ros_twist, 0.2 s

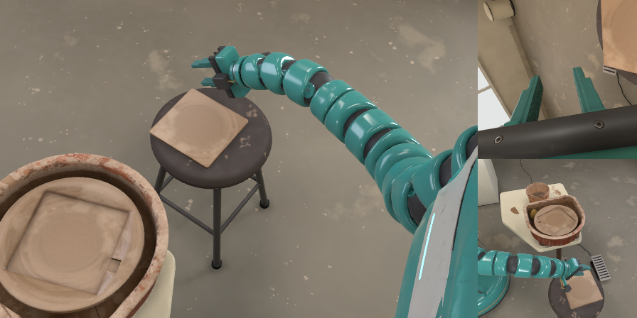R 736 -417 664, 82 2 -57, -57 -1 -82, 40. Camera 187 340 1695, 27 -49 -83, -82 -57 7

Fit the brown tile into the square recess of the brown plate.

twist: {linear: {x: 0.001, y: 0.005, z: -0.103}, angular: {x: 0.00, y: 0.00, z: 0.00}}
gripper: {position: 0.040}
